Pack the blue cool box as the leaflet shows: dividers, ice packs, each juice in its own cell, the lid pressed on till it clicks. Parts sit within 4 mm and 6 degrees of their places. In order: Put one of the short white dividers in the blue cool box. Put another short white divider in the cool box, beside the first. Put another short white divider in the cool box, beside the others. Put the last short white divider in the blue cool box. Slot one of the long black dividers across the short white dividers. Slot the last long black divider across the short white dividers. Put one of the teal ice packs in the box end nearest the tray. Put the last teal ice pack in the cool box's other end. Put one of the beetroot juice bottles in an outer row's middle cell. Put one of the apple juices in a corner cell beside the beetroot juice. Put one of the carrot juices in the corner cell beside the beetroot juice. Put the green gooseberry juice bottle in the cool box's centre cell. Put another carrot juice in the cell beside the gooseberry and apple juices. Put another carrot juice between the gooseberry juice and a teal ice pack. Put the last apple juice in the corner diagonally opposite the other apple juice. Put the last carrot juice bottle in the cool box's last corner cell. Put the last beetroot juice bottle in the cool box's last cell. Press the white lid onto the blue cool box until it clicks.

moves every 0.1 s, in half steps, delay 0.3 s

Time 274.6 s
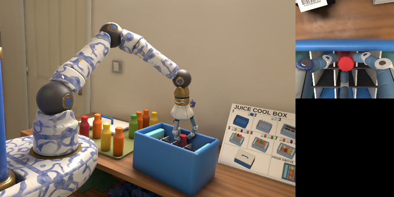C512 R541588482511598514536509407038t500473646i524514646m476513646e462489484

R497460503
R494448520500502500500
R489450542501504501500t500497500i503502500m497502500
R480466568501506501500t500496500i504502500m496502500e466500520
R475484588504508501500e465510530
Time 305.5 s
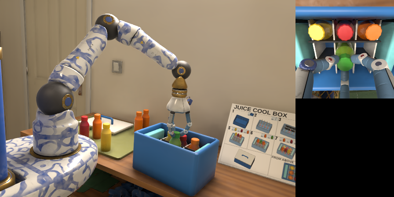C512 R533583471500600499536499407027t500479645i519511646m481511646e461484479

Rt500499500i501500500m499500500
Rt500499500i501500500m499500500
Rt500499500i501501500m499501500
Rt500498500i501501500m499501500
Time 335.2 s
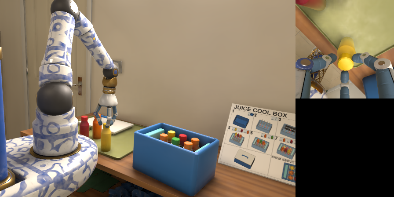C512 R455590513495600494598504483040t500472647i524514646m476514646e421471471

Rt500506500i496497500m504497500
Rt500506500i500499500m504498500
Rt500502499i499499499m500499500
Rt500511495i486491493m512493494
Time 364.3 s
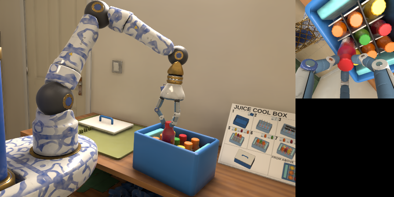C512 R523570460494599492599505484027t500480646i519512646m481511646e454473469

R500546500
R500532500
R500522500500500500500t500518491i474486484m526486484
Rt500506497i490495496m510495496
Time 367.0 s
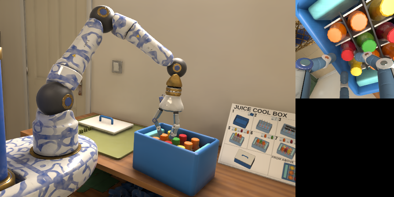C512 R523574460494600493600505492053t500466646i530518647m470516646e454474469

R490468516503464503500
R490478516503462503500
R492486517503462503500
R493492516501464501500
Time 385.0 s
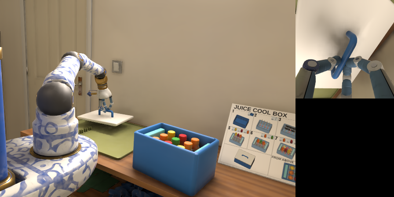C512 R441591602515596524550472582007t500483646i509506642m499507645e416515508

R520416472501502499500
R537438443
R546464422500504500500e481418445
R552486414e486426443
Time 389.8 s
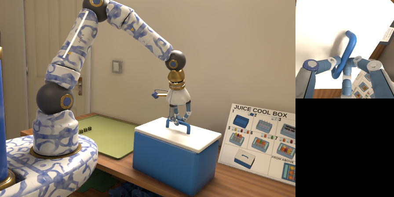C512 R534568470518595526569469566006t500483646i509505642m499507645e452467457

R500508503494500506500m524476474
R501510504
R501508501499500501500
hold
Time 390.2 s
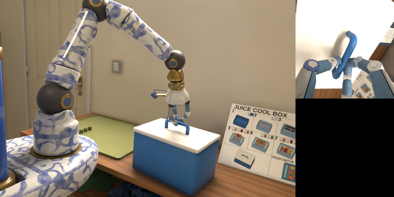C512 R534569470516596522569473567007t500484645i509507642m499508645e454469459

hold
R501504501
R503502500
R501508499
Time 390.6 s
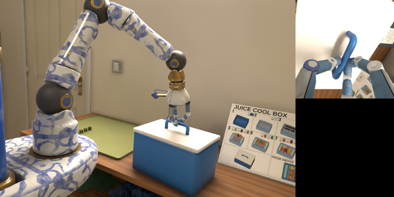C512 R534569471515597521570474567007t500484645i509506642m499508645e454469460

R500516500
R500520500
R500524500m525478474
R501524499
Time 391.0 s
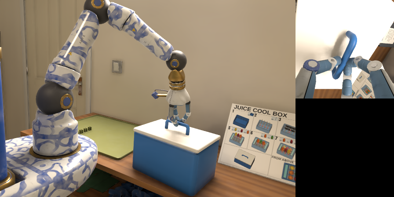C512 R534570471515597521570474567007t500484645i509506642m499508645e454469460

R503524500
hold
hold
hold
R501512501
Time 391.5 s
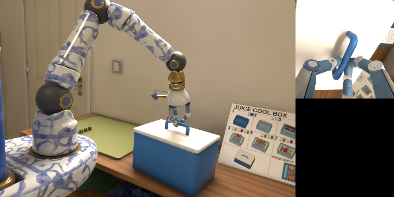C512 R534570471515596522570474567007t500485645i509507642m500508644e455469460

R501502501
R501498501
R500494500
R501494499
R501494499
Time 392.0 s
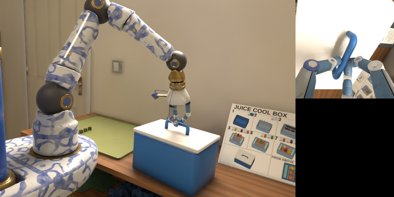C512 R534570471515597521570475567007t500484645i509506642m499508644e454469460

Rt500525485i477486482
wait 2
R501498499t500513493i488492492m514488488
Rt500499500i499500500m501500500
R500500500i501500500m499500500
Rt500499500i501501500m499501500
R500500500t500499499i501501500m499500499
R500494500t500501499i499500500m501499499
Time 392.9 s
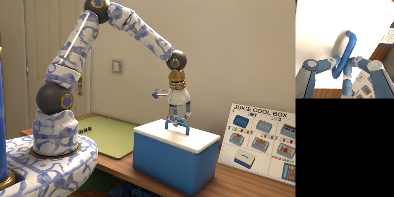C512 R534569471515597521570475567011t500481646i510507643m498509646e454469460

R500480500t500496500i505503501m494502500e492498500
R500466500m493501500e486496497
R500450500t500491500i511506502m483505501
R500438500t500488500i515508502m480507501
R499430499t500484500i518509502m479509501
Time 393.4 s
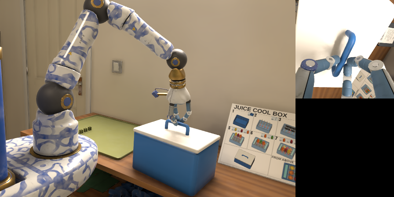C512 R535566471515597521570475567016t500479646i513508643m495510645e452468459

R500428500t500490501i512506502
R501440501t500496501i506503501
R500460500m496501500
R500480500t500501500
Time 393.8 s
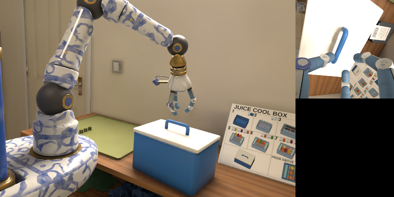C512 R534552470515597521570475567053t500463646i530517646m473517646e447465454

R500494500
hold
hold
hold
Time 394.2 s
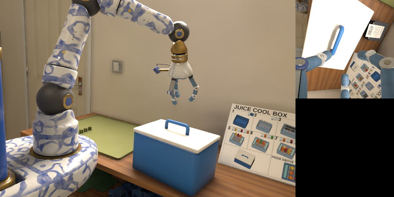C512 R534544470515597521570475567060t500462647i533519647m467519646e446464452

hold
hold
hold
hold
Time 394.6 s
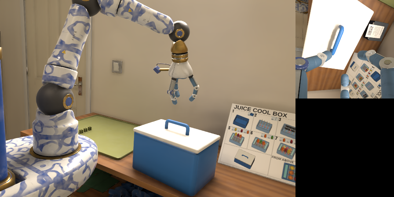C512 R535544470515597521570475567060t500462647i533519647m467519646e446464452

hold
hold
hold
hold
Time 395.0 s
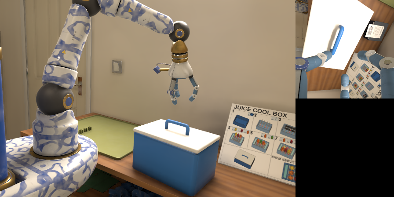C512 R535544471515597521570475567060t500462647i533519647m467519646e446464452

done
